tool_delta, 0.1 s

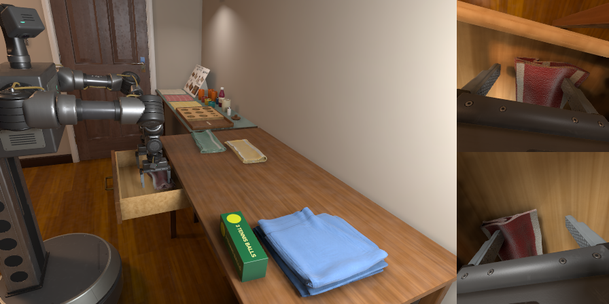R -312 687 1123, 0 100 1, -92 1 -40, 110. L -393 690 1312, 0 100 0, 92 0 39, 109. Base. Camera 1353, 2 41 91, 100 -6 0

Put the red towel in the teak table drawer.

R501500486500500501495 L500500485500500499495 B500500500
